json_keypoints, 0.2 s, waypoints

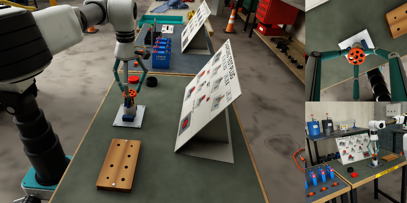R 482 -19 118, 0 0 -100, -85 -53 -1, 46, tips 0 -28 199, 25 15 199, -26 16 199. Base. Camera 626 -654 545, -7 80 -59, 100 9 0
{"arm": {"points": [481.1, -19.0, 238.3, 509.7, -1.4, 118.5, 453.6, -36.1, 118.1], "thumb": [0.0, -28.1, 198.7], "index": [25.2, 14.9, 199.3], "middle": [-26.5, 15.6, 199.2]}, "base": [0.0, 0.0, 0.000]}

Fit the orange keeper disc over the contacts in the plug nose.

{"arm": {"points": [476.3, -22.1, 224.3, 495.6, -5.7, 104.2, 455.9, -38.1, 104.3], "thumb": [0.0, -15.6, 195.5], "index": [7.5, 4.3, 193.8], "middle": [-9.0, 5.0, 194.5]}, "base": [-0.1, -0.1, 0.000]}
